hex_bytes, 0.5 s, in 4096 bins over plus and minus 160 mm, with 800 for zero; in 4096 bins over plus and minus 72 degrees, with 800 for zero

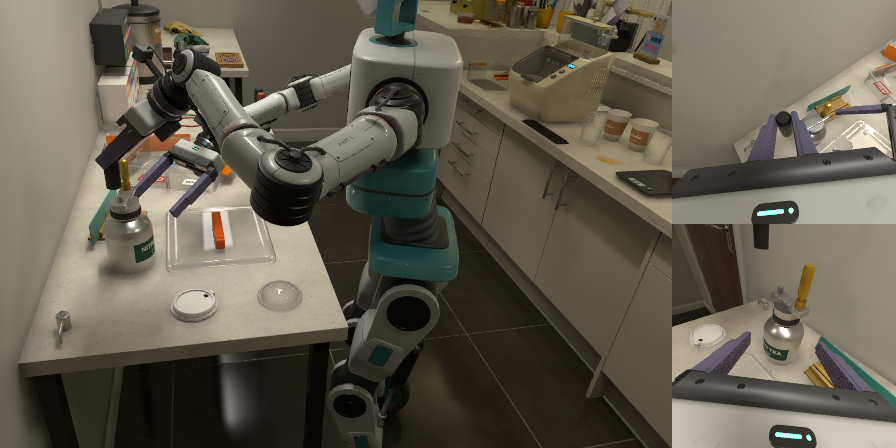R -365 594 1080, -51 45 -73, -82 0 57, 122. L -388 422 926, -69 70 18, 26 0 97, 26. Base. Camera 1521, 4 50 86, 100 -7 0

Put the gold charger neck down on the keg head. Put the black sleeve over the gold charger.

8008008008008008000CE91895275E800800800D4C800800800
